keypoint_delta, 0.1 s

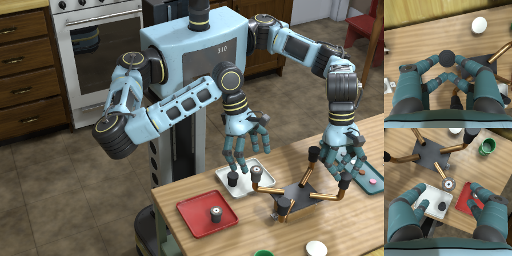R 142 798 900, 28 93 -25, -66 0 -75, 79, tips 19 -47 131, 19 48 131, -19 47 131, -19 -47 131. L 367 817 866, 10 95 -29, -97 2 -25, 25, tips 19 18 131, 19 -22 131, -19 -6 127, -19 6 127. Base. Camera 957, 0 62 79, 100 1 0

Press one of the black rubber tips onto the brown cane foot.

R500500500504500503498500496t500499500i500500500m500500500r500500500 L501502499513500505484501497t500484494i500526489m500509495r500491495
